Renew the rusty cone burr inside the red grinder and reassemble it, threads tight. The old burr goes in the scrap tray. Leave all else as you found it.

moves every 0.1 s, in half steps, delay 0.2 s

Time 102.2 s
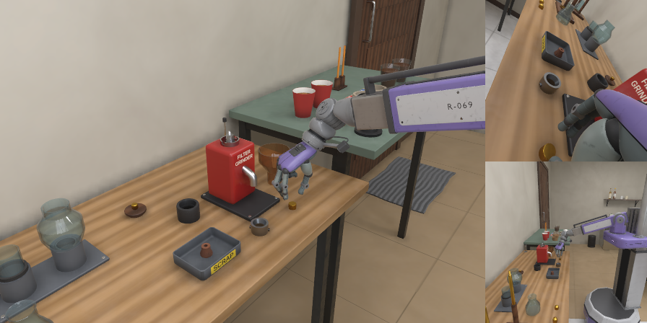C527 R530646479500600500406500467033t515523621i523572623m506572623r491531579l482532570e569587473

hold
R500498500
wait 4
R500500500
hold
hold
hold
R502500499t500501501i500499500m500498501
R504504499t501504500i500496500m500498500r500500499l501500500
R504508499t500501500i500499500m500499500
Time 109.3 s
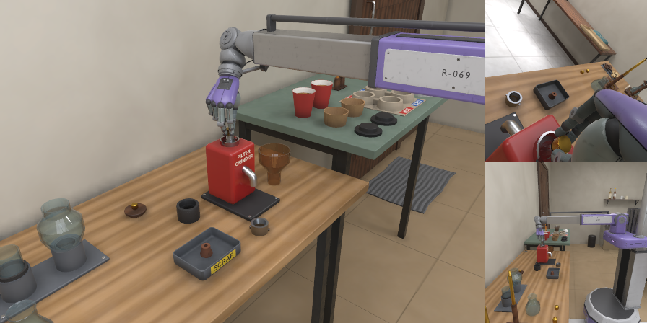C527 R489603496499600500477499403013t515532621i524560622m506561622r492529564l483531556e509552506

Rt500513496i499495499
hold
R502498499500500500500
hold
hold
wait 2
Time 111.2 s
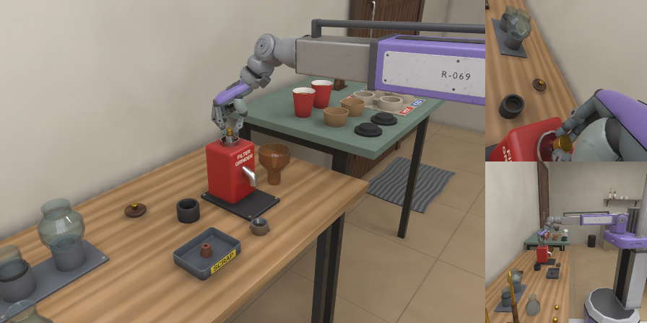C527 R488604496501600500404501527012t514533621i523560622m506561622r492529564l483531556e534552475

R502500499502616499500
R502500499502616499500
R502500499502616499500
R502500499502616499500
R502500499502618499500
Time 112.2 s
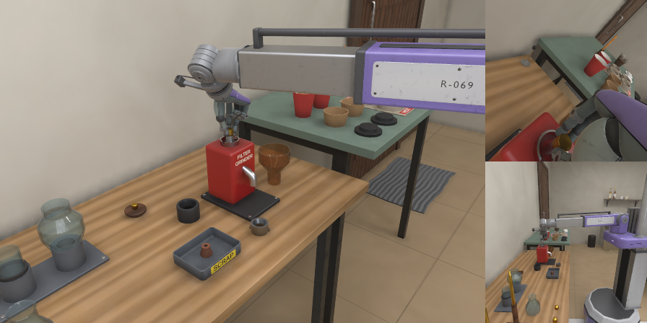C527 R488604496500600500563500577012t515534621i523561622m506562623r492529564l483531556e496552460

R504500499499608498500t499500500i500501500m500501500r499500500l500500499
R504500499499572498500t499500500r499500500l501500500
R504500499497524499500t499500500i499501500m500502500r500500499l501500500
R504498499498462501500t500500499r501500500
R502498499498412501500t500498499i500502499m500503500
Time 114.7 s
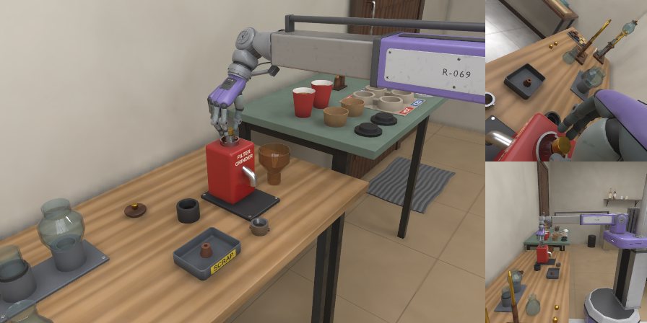C527 R489603496499600501450500413026t515527622i523569622m506568623r491531578l481532570e517552503

R500496500497426499500t500504500i500492500m500495500
Rt500499500i500498500
Ri500497500
Rt501505499i500501500r500500499l501500500
Rt501513496i500496499m500496498r500499496l501500497
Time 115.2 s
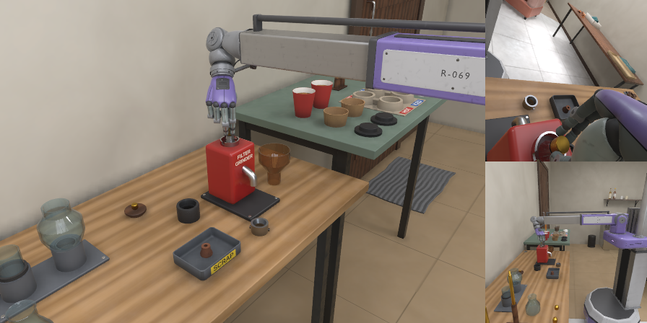C527 R488603496499600499501499400018t515529622i523563623m506562623r491531578l481532570e503552506

R502498499500524500500t502519494i499494498m500493497l502499496
R502500499502568499500m499493497r500499496
R503498497500604500500t502517494i499494499m499493497r500499496l502500496
R503498497500618500500r500499496l502500496
R501498497500620500500r500499496l501500496
R501498497501620502500i499494498r500499496l501499496
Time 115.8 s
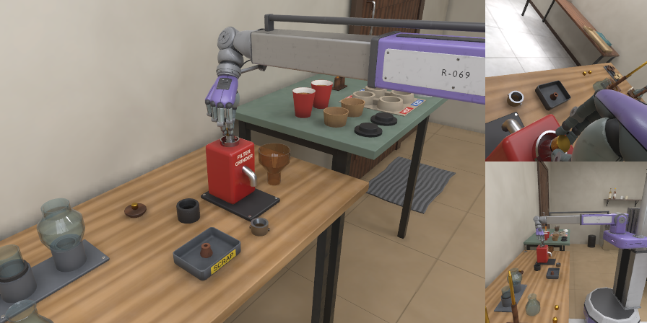C527 R489603496500600500454500411014t514532621i523561622m506561622r491530573l483531564e518552503

R501498497501620502500r500499496l500499496
R501498497501622502500r500499496l500500497
R501498497503622501500t503516494r500499496
R501498497503622501500r500500496l500501499
R501498497503620501500
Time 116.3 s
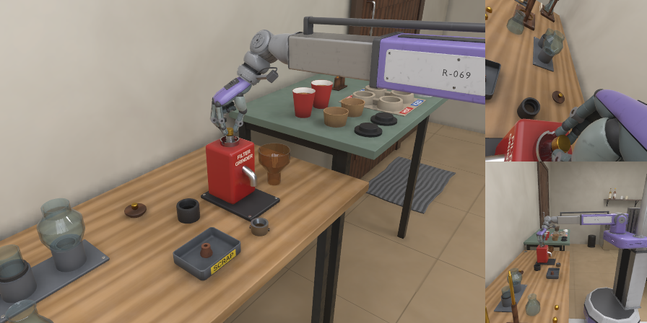C527 R489603496501600499400501494013t514533621i523561622m506561622r492528568l483530558e534552481

R501498497503622501500
R501498497503620501500i499493498m500492497r500500497
R502498499504620501500
R500498500504620501500
R500498500504622499500
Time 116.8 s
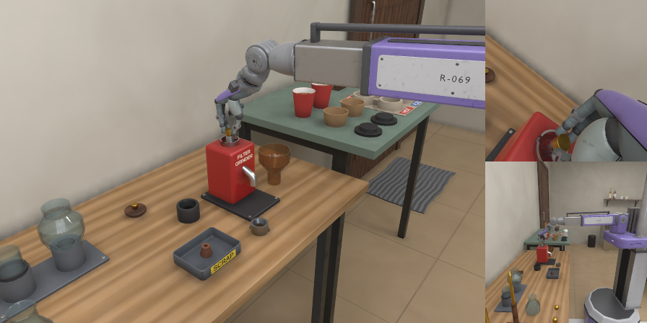C527 R489603496501600499444502583013t515534621i524562622m506562622r492528565l483531557e526551459

R500498500502622499500
R500498500502622499500
R503498501502622499500
R503498501501620497500
R503498501499622498500t501507498i499496499m500496499r500500499
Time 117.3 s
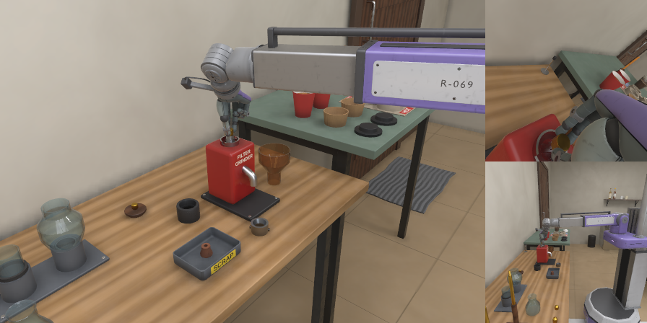C527 R488603496499600500543500590013t515534621i524562622m506561622r492528565l483531557e500552458

R503498501499622498500t499500500i500501500m500501500r500500501l501500500
R503496501499596498500r499500500l500500499
R502496499499552498500t500500499i500501500m500501500r500500499l499500500
R504498501497492499500i500501500m500501500r500500499l500500501
R504498501498434501500t501499500i500501500m500502500l500500501
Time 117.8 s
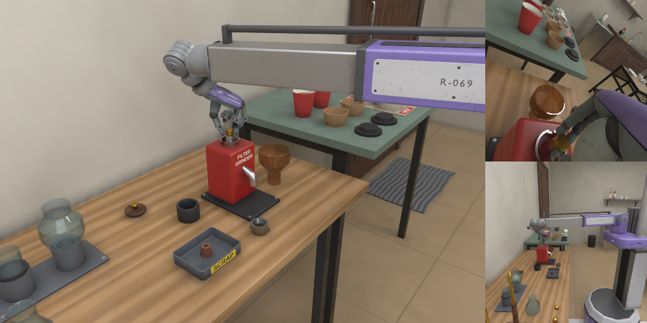C527 R488603496500600501598500521017t514531622i524564622m506563622r492528565l483531556e483552474

R502498499500396500500t501498500i500503500m500503500
R502498499500382500500t500498500i500502500
R502498499500380500500i500499500
R502496499503380501500t500498500i500500501m500502500r500500504l500500502
R502496499503380501500i500502500m500502500r500502509l500500505
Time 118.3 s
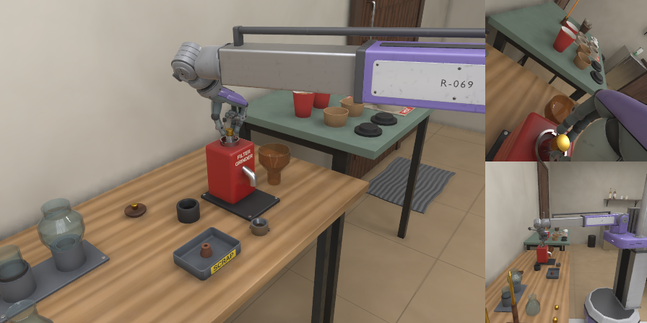C527 R488603496501600499564500577022t515529621i524566622m506566622r492528565l482531557e498552459

R504496499501380502500t500498501m500502500l500500507
R504498499499378503500i500502500r499502508l500501510
R503498501501380504500l500501509
R503496501501380504500l500501506
R503496501499380504500r500501501
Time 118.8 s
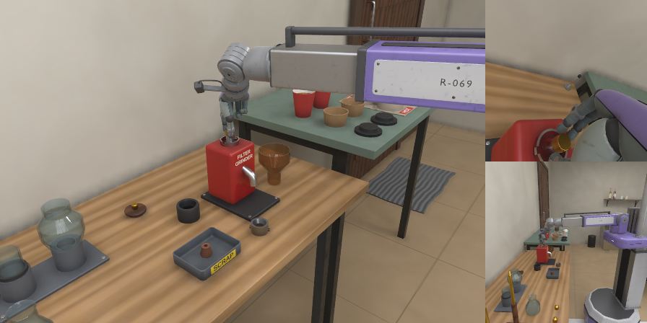C527 R488604495502600499466501594026t515526622i524568623m506568623r491530575l482531566e524552458

R503496501499380504500
R501496504499380504500
R501496504499378503500
R501496502499378503500
R501496502497378503500
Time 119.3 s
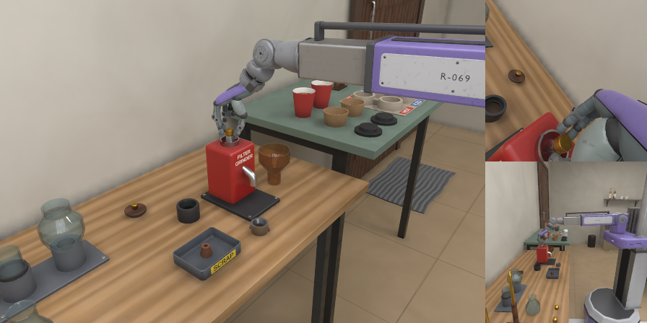C527 R489604495501600501402501520027t515526622i524568623m506568623r491532578l482532570e534552479

R501496502496378501500
R501496502498378501500
R500496500498380501500
R500496500497380499500t500504500i500495500m500497500
R500496500497380499500t500505500i500494500m500496501
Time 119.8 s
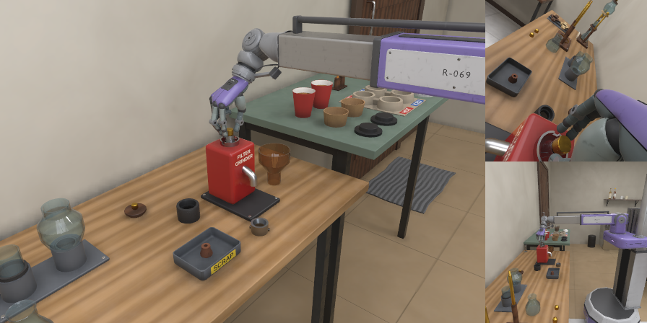C527 R489603496499600501434501425027t515526622i524568623m506568623r491532578l482532570e520552502

R500496500497404499500t500505500i500494499m500496500
R500496500497448499500t500502500i500498500
Rt500505498i499498500m500499499r500499499
Rt501511496i499495499m500496498r500499496l501500497
Rt501517493i499492498m500493497l502499496
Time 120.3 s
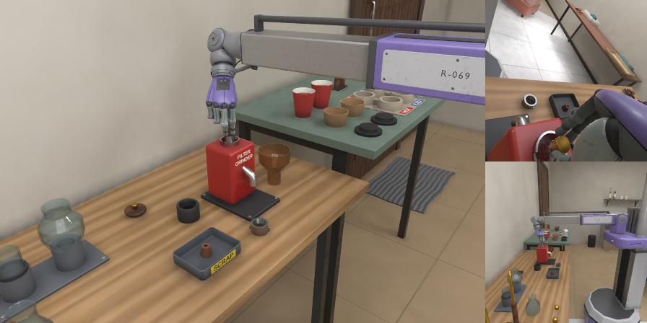C527 R488603496499600500501500400018t516530622i524562623m506564623r491532578l482532570e503552506

R501498497500506500500r500499496
R501498497500544500500t501517494i499492498m500494498r500499496l501499496
R501496497502588499500r500499496l501499496
R501496497500614500500r500499496l501500496
R501496497500622500500r500499496l501500496
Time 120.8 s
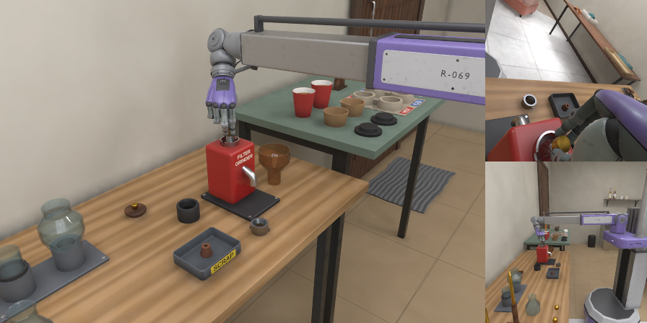C527 R489604496500600500483500401013t515533621i524560622m506561621r491530573l483531564e510552506

R501496497501622502500t503516494m500495498r500499496
R501496497501622502500t503514495i498494499r500499496l500500497
R502496499501620502500i499495499m500496499r500500496
R502496499501620502500t503513496r500500496
R502496499503622501500r500500496l500501499
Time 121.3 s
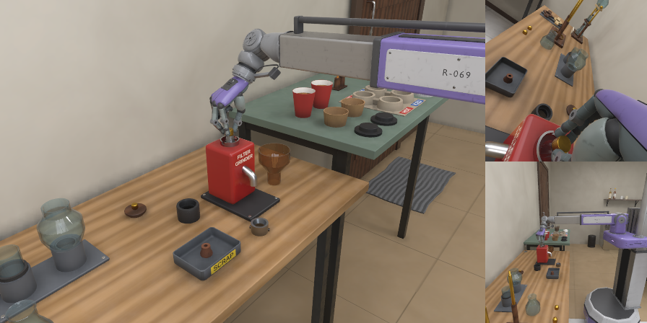C527 R488604496501600499407501464013t515533621i524559622m506561622r492529568l483530558e531552489

R501498497503622501500t503512496
R501498497503622501500t503510497i498495499m500496498r500500497
R501496497503620501500t503508497i498496499m500497498
R502496499504620501500t503507498
R502498499504622501500t503510496i499493498m499495498l501500501
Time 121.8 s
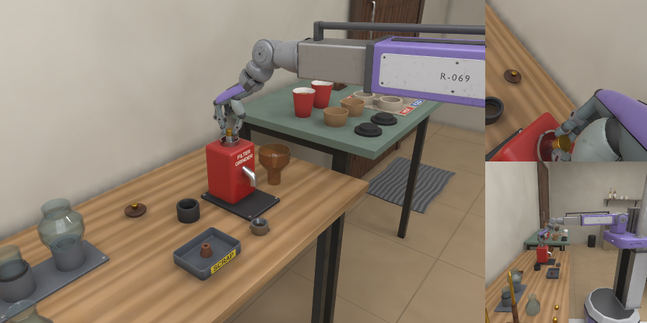C527 R488604496501600499421502562013t515533621i524561623m506562622r492529564l483531556e531552464

R502496499504622499500t503514495i499491498m499492498
R502496499502622499500i498490497m500492497
R503496501502620499500t502514495i498489497
R503496501502620499500
R502496499501620497500
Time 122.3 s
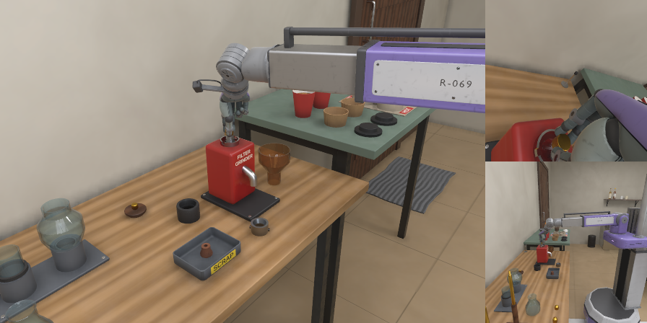C527 R488604496499600499513501599012t517534621i524561623m506561622r492529564l483531556e508552456

R502496499499620498500t501511496i498493498m500496498
R503496501499620498500t500504499i499498500m500499500r500500499
R503496501499612498500t500499500i499500500m500501500r499500500l500500499
R504496499499574498500i500501500r499500500l500500499
R504496499497524499500r500500499l500500501
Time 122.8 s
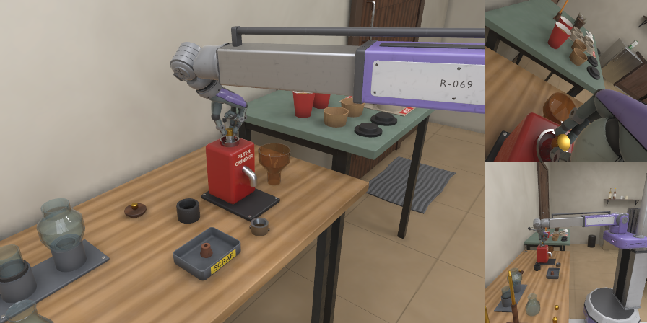C527 R488604496499600501592500539014t517533622i524562623m506562622r492529564l483531556e485552471

R504498499497460499500t500500499i500501500m500501500r501500500l500500501
R503498501500410500500t500498500i500503500m500503500
R502498499500386500500t500497499i500504499m500504500
R502498499500380500500t500497500i500502499m500502500
R502498499501378502500m500501500r499500503l500500504
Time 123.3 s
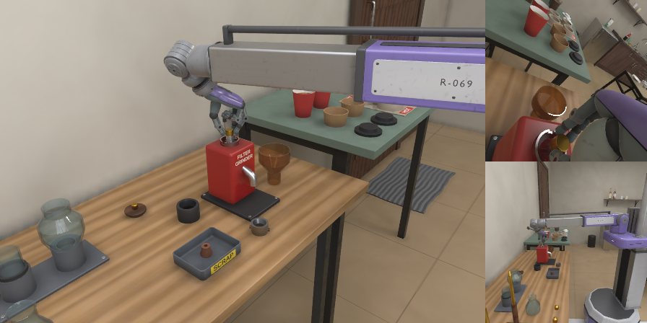C527 R488603496500600500585500553020t516530622i524565623m506564622r492529564l482531556e491552464

R502498499501378502500t499498501i500501501m500501501r499501506
R502496499503378501500i499502501m500502501l500500506
R502496499503378501500l500501509
R504496499501378504500r500501503l500500505
R504498501499378504500m500501500r500501503l500501503
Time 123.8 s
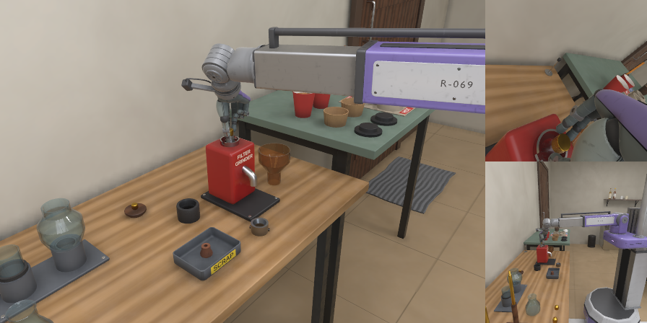C527 R488604496502600499497501600026t516526622i524568623m506567623r492529570l482531562e516552456

R505496502501380504500r500501503l500501502
R503496503501378504500r500501503l500501502
R501496502501378504500r500501503l500501502
R501496502499380504500l500501502
R501496502499380503500r500500502l500500504
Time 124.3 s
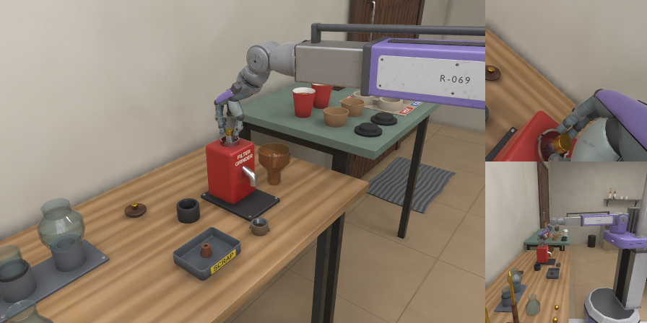C527 R489604495502600500412501548027t516526622i523568623m506568623r492531575l482532567e534552471

R501496502499378503500
R501496502499378503500l500500501
R501498502499378503500l501500501
R501498502498378501500
R501498502497380499500t499502500i500497500m500499500
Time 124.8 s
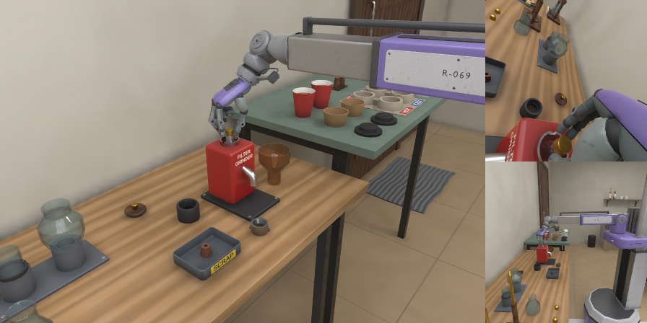C527 R489604495500600501414501449027t516526622i523568623m506568623r492531578l482532570e526552496

R501496502497380499500t499506500i500493500m500495500
R500496500498386501500
R500498500498424501500t500505500m500495500
Rt500503499i500499500m500500499l500500499
Rt501509497i500497500m500498499r500499497l501500498
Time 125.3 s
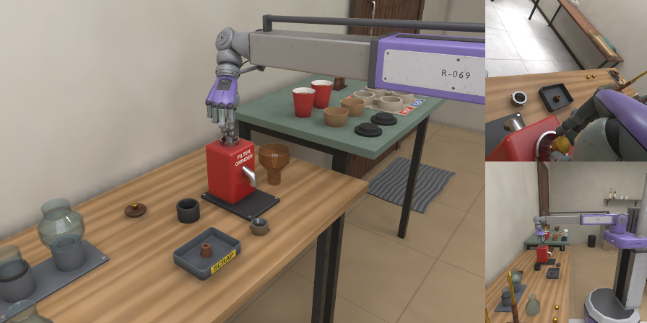C527 R489603496499600500495500400018t515530623i523562623m506564623r492531579l482532571e504552506

R502498499t502515494i499493499m499495498r500499496l501499496
Rt502518493i499492498m499493497r500499496l502499496
R501498497500524500500t502519493i499491498m500493498r500499496l502499496
R501498497500568500500r500499496l502500496
R501498497500602500500r500499496l501499496
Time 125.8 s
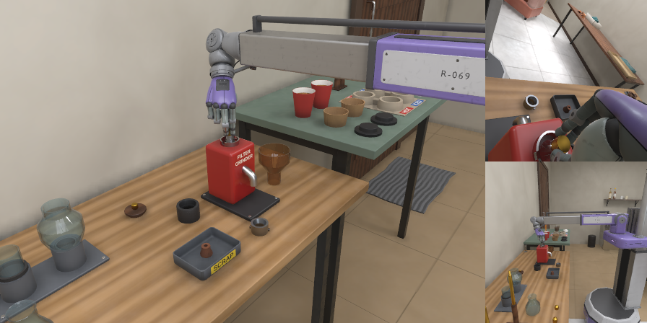C527 R488604496500600500500500400014t515532622i524561622m506561621r492530575l483531566e504552507

R501498497500618500500t502517494i498493498r500499496l501499496
R502498499501620502500t502514495i498496499m499496498r500499496l500499496
R501498497501620502500t503510497i499498500m499497499r500499496
R502498499503620501500t503508498m500498500r500499496l500501499
R502498499503620501500t503509497m500498499r500500496l500501499
